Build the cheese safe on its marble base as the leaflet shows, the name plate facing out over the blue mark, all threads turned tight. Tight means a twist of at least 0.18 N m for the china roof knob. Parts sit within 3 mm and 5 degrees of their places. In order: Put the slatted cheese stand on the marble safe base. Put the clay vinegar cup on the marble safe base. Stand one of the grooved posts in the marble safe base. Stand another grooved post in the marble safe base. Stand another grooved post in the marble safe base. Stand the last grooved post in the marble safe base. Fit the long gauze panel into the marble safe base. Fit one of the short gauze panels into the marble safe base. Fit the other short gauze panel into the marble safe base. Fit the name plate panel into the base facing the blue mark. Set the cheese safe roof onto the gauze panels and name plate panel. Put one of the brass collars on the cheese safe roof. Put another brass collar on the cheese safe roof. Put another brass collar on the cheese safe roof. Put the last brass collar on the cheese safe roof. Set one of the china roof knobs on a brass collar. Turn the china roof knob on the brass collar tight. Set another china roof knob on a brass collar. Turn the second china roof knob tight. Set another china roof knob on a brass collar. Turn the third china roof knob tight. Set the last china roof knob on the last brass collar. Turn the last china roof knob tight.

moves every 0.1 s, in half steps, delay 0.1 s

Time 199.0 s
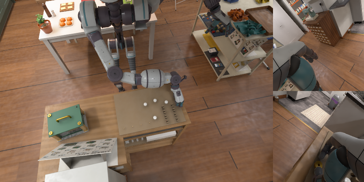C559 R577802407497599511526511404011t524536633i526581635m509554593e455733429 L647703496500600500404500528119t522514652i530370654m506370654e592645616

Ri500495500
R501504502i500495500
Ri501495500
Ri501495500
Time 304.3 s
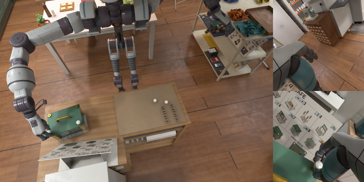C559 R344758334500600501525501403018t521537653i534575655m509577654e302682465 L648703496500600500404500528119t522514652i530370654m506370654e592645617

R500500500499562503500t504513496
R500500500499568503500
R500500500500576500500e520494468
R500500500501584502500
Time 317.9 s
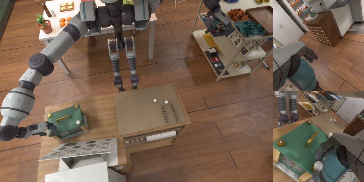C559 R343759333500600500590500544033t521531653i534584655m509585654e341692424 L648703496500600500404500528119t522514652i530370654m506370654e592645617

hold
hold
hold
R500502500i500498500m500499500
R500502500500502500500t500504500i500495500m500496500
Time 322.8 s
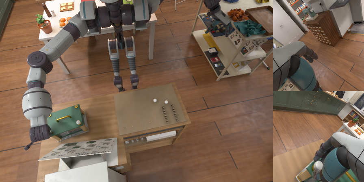C559 R344759333501600501426500567022t520535653i534577655m509578655e342684423 L648703496500600500404500528119t522514652i530370654m506370654e592645617

R499500503499390498500t501495500i499509499m500507499
R501500502499390498500t501497500i499506499e413474573
R499500503499390498500t501500500m500502500
R500498500498390496500
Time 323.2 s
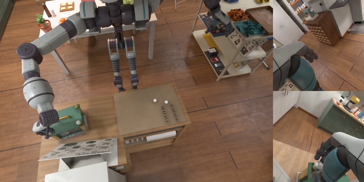C559 R344759333500600502400500494034t521531653i533585654m509585654e325678436 L648703496500600500404500528119t522514652i530370654m506370654e592645617

R498500501498392496500e421498589
R498500501498396496500m500499500
R498500501498400496500e444500576
R498498501497410495500e458492560
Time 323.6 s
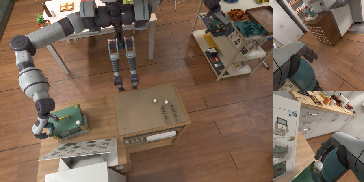C559 R344759333499600503435501424033t521531653i533585654m509585655e310677453 L647703496500600500404500528119t522514652i530370654m506370654e592645617

R497496499497424495500
R497500499498430496500
R497502499498434496500
R496500497500440496500
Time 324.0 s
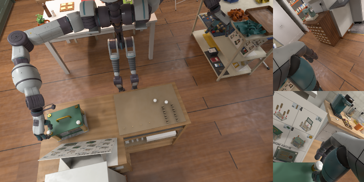C559 R344759334498600502490502401033t521531653i533585654m509585654e303677462 L648703496500600500404500528119t522514652i530370654m506370654e592645617

R496498497500444496500
R496498497500444496500
R496498497500442496500
R497500499501440497500e510536484
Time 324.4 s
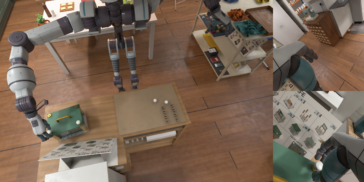C559 R344759334498600501533501406033t521531653i533585654m509585654e302679464 L647703496500600500404500528119t522514652i530370654m506370654e592645617

R499500498501440497500
R499502498503438496500
R499500498503430496500
R500502500503422496500
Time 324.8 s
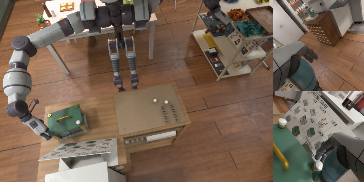C559 R343759334499600500571501430033t521531653i533585654m509585654e305686459 L647703496500600500404500528119t522514652i530370654m506370654e592645617

R500500500503414496500
R500500500502406499500
R502500499502400499500e609510390
R504500498504398500500
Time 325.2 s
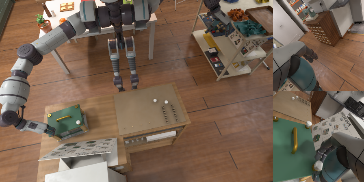C559 R343759334500600499599500485033t521531653i533585654m509585654e317691444 L647703496500600500404500528119t522514652i530370654m506370654e592645616

R505498497505412502500
R506498499504448503500
hold
hold
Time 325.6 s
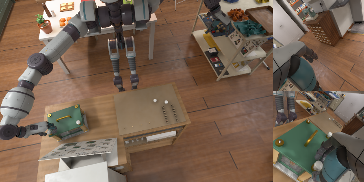C559 R344759333501600498590499543033t521531653i533585654m509585654e339692425 L648704495500600500404500528119t522514652i530370654m506370654e592645616

hold
hold
R504502498i500501500m500499500
R504502498503502501500t500503500i500497500m500496500
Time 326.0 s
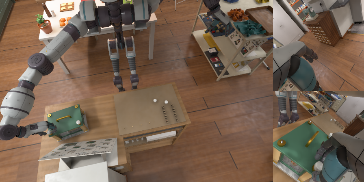C559 R343759334500600499590500544033t521531653i533585654m509585654e340692425 L647703496500600500404500528119t522514652i530370654m506370654e592645617

R500502500t500504500m500495500
R498500501500504500500t500504500i500496500m500495500
R498500501500506500500t500504500i500496500m500495500
R498500501500510500500t500498500i500496500m500495500
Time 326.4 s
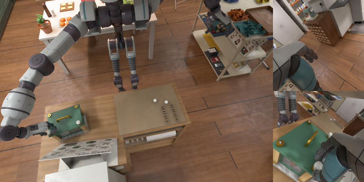C559 R344759333500600500590500543026t521534653i533582654m509580654e341692424 L648703496500600500404500528119t522514652i530370654m506370654e592645616

R500500500500524500500i500496500m500499500
R500500500500544500500i500496500e434494547
R497502499498570501500i500496500m500501499
R497500499497594499500i500496500m500501500
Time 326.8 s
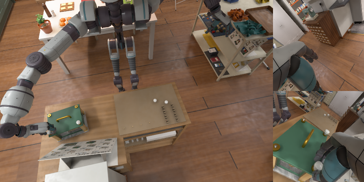C559 R344759333499600501597501525024t521533653i533577654m509578655e333692430 L648703495500600500404500528119t522514652i530370654m506370654e592645617

R496498502496602497500t501504500i500499500m500498500e386490613
R498496501496600497500t501509499i499497499m500495499
R500496500496590497500t501514497i499494498m500492497
R500498500495578498500t501512497e444478574
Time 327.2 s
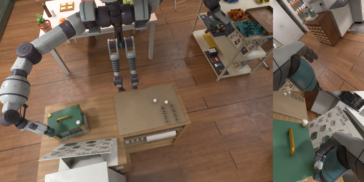C559 R343759334498600502590503457021t522536653i534577655m509578655e312689450 L647703496500600500404500528119t522514652i530370654m506370654e592645617

R500498500495572498500t501513497i499492498m499491497
R500496500495568498500i499493498
R500496500497564499500
R499498498497560499500
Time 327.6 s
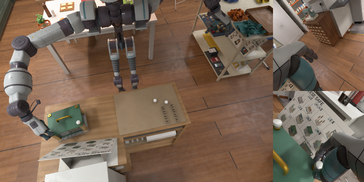C559 R344759334499600502555502417018t522537653i534576655m509577655e304685462 L648703496500600500404500528119t522514652i530370654m506370654e592645617

R500498500498560501500e491480513
R500498500498560501500
R500498500498560501500
R500498500498560501500
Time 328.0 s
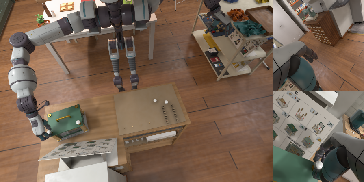C559 R344759334500600502514502401018t522537653i534576655m509577655e302682465 L648703496500600500404500528119t522514652i530370654m506370654e592645616

R499498498499568503500
R500498500501576502500
R502498499501584502500
R501498497501594502500
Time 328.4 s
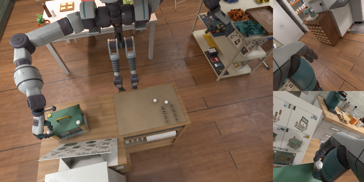C559 R344759334501600501465502406018t522537653i534576655m509577655e304682461 L647703496500600500404500528119t522514652i530370654m506370654e592645617

R499498498502602504500e556498426
R500498500502606504500
R502498499503608505500e578502413
R502498499504608505500
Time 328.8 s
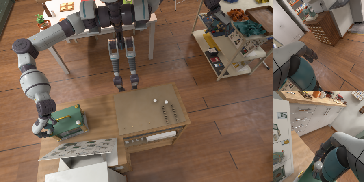C559 R344759333502600500412502453018t522537653i534575655m509576655e314683448 L648703496500600500404500528119t522514652i530370654m506370654e592645617

R502498499504608503500
R500498500504608503500e591520422
R502498499504606503500
R502498499503606501500e594514432
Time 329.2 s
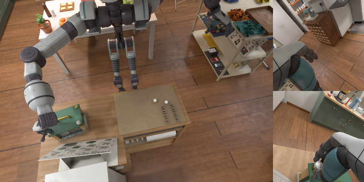C559 R343759333502600500405501530018t521537653i534575654m508576655e331686431 L648703496500600500404500528119t522514652i530370654m506370654e592645616

R502500499504598500500e591494445
R502498499503560501500
hold
R502498499502502499500
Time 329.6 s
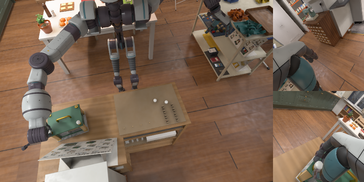C559 R343760333500600500442500582018t521537653i534575654m508577655e346687421 L648703496500600500404500528119t522514652i530370654m506370654e592645616

hold
hold
Rt501509498i499496499m500494498
R502498499500496500500t500503499i500499499m500498499
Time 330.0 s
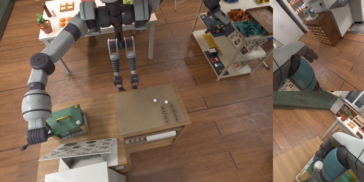C559 R343760333501600501443500582018t521537653i534575654m508577655e347687420 L647703496500600500404500528119t522514652i530370654m506370654e592645617

R502498499500488500500t500499500i500501500m500501500
R500498500499476498500e480484510
R500498500499442498500t500499500
R500498500500410500500t500498500i500500499m500501500
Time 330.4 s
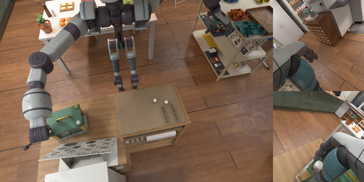C559 R344759333501600501432500573021t521536653i534577655m508579656e345686421 L648703496500600500404500528119t522514652i530370654m506370654e592645617

R501500502500394500500t500496500i500503499m500503499e418468555
R500500500499390498500t500494500i500508500m500508499
R499500503499390498500t500496500e411476574
R499502503499392498500t500499500m501503499
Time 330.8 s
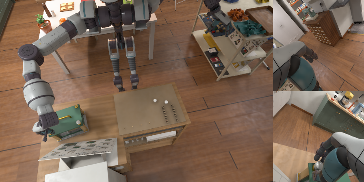C559 R344759333500600502400500504031t521531653i534583654m508584655e329679432 L648703496500600500404500528119t522514652i530370654m506370654e592645617

R501500502498392496500i499501500m501499500e417488585
R499502503498392496500
R499498503498394496500
R498498501497400495500e441502580
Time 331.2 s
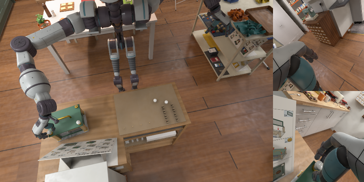C559 R344759333498600503428501431033t521531653i533585654m509585655e313677449 L648703496500600500404500528119t522514652i530370654m506370654e592645616

R497498499497412495500e457492563
R497498499497424495500
R497502499500430496500
R496502500500436496500e486502522
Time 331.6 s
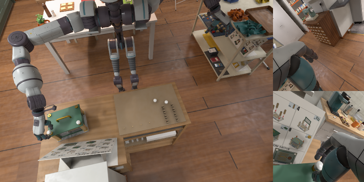C559 R344759334498600502483502401033t521531653i533585654m509585655e304677461 L648703496500600500404500528119t522514652i530370654m506370654e592645617

R495500498500440496500
R496498497500442496500
R496500497500444496500
R497500499500444496500
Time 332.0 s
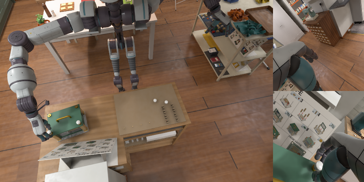C559 R344759333498600501529502404033t521531653i533585654m509585655e302678463 L647703496500600500404500528119t522514652i530370654m506370654e592645616

R497500499500442496500e509538487
R499500498501440497500e516548477
R497502499503436496500
R500504500503430496500
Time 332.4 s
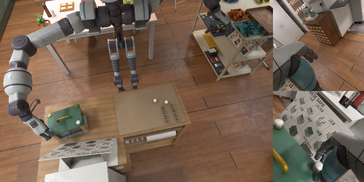C559 R344759334498600500567501426033t521531653i533585654m509585655e304685461 L647703496500600500404500528119t522514652i530370654m506370654e592645617

R500500500503424496500
R500502500504414498500e567518419
R500500500504404498500
R502498499504400498500
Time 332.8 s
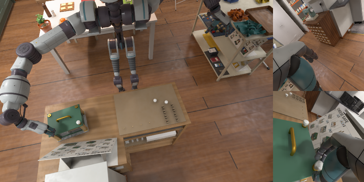C559 R343759334499600499597500476033t521531653i533585654m509585655e313690449 L647703496500600500404500528119t522514652i530370654m506370654e592645616

R504500498503400501500e629504385
R504500498503412501500
R504496498505448502500
hold
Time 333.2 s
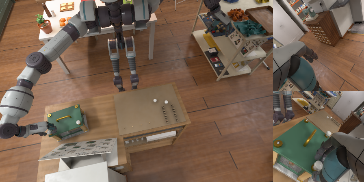C559 R344759333502600498591499542033t521531653i533585654m509585655e336692428 L648703495500600500404500528119t522514652i530370654m506370654e592645617

hold
hold
hold
R502502499500502500500m500499500
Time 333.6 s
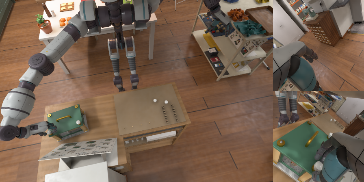C559 R343759334500600500590500544033t521531653i533585654m509585655e342692424 L647703496500600500404500528119t522514652i530370654m506370654e592645617

Rt501504500i500496500m500495500
R500500500500502500500t501505500m500495500
R497500499500502500500i500496500m500494500
R497500499500506500500t500499500i500495500m500494500
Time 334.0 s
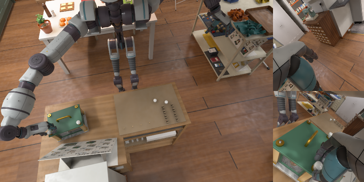C559 R344759333500600500590500543026t521534653i533582654m509580655e341692424 L648703496500600500404500528119t522514652i530370654m506370654e592645617

R500500500500510500500m500494500
R501500502500524500500i500495500m500500499
R498502501500542500500i500495500
R496500500498568501500i500495500e402494574
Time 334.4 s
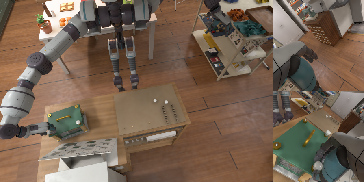C559 R344759333500600501595500531023t521533653i533576655m509577655e337692427 L648703496500600500404500528119t522514652i530370654m506370654e592645617

R497500499498588501500t500504500i500499500m500497500
R498498501497596499500t501509498i499497498m499494499
R498498501496596497500t501514497i499494498m499491498e406484603
R499498498496590497500i499494498m499492497
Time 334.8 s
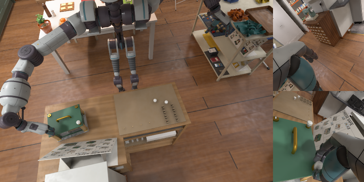C559 R344759334498600502595503469020t521536653i534576655m509577655e318691444 L647703496500600500404500528119t522514652i530370654m506370654e592645617

R500498500495582498500t501512497i499493498m500491497
R500498500495574498500
R500498500495568498500e467476547
R500498500497564499500
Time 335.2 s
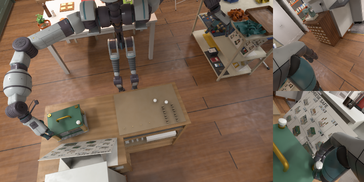C559 R344759333499600502562502422018t522537653i534575655m509576655e305687459 L648703496500600500404500528119t522514652i530370654m506370654e592645617

R500498500497560499500
R500498500497560499500
R500498500498560501500
R500498500498560501500e497504504
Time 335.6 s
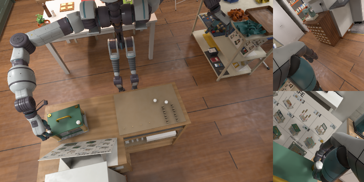C559 R344759333500600501522501403018t522537653i534575655m509576655e302683464 L648703496500600500404500528119t522514652i530370654m506370654e592645616

R502498499499564503500e503526496
R502498499499570503500e508542489
R502498499499578503500e517542476
R500498500501588502500
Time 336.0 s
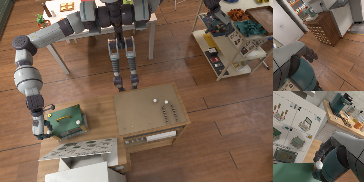C559 R344759333500600501474501403018t521537653i534575654m509576655e302687464 L647703496500600500404500528119t522514652i530370654m506370654e592645616

R502498499499578503500
R502496499499542503500
hold
R500496500501502502500t501510498i499495499m499492497
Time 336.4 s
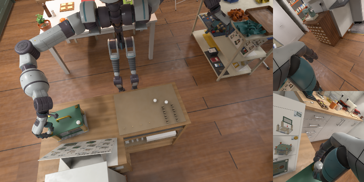C559 R344759333501600501436501423018t521537653i534575654m509576655e307691457 L648703495500600500404500528119t522514652i530370654m506370654e592645616

Rt501508498i499496499m499493497
hold
hold
Rt501510497
R501494502t501509498
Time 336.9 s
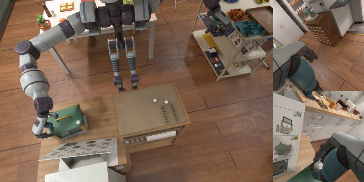C559 R344759333500600501436501423019t521536653i534575655m509576655e308691456 L647703495500600500404500528119t522514652i530370654m506370654e592645616

hold
Rt501511498m500492497
Ri499495498
Rt501509498i499496499m500493497
hold
Rt500504499i500498500m500497499
R501494502500498500500t500499500i500500499m499500500
R501496502500492500500i500501500m500501500
R501496502500482500500t500499500
R501500502500458500500t500499500i500501500m500501500
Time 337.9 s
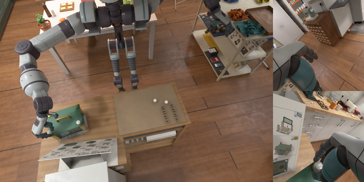C559 R344759333500600501438501422021t521535653i534576655m509578656e307691457 L647703496500600500404500528119t522514652i530370654m506370654e592645616

R498500501499432498500t500498500i500502500m500502500e473482540
R498502501499420498500t500495500i500506500m500506499
R496498502499426498500i500508500m500509499
R499504503501432497500t501498500m500505499
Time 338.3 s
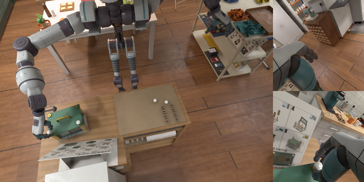C559 R344758333499600501476501403026t521533653i534579655m509581655e303689463 L648703496500600500404500528119t522514652i530370654m506370654e592645617

R498500501501436497500
R500500500498436496500m500499500
R498500501498436496500e504502494
R498502501501436497500
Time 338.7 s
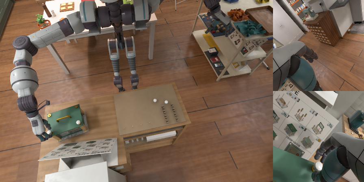C559 R344758333498600501524501403034t521531653i534585655m509586654e301690466 L648703496500600500404500528119t522514652i530370654m506370654e592645617

R499500498501448497500
R500504500501472497500
hold
hold
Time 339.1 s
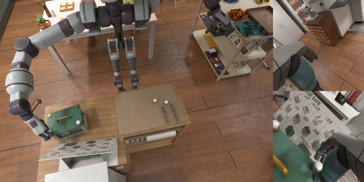C559 R343759333499600500557500418034t521531653i534585655m509585655e303691463 L648703496500600500404500528119t522514652i530370654m506370654e592645617

R501500502
hold
hold
R499504498
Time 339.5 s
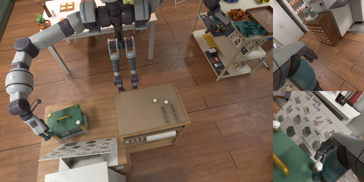C559 R344758334500600500557500418034t521531653i534585655m509585655e303691463 L648703496500600500404500528119t522514652i530370654m506370654e592645617

hold
R500502500
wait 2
R498502501t500501500i500498500m500499500
R499502503500502500500t500505500i500494500m500495500
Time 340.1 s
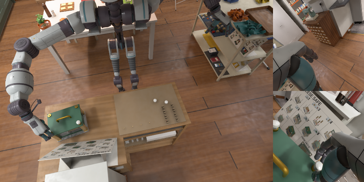C559 R344759333500600500557500418034t521531653i534585655m509585655e303691463 L648703496500600500404500528119t522514652i530370654m506370654e592645617

Rm500495500
R500498500500504500500t500505500i499494500m500495500
R502498499500506500500t500504500i499494500m500495500
R502500499500510500500t500504500i500494500m500495500
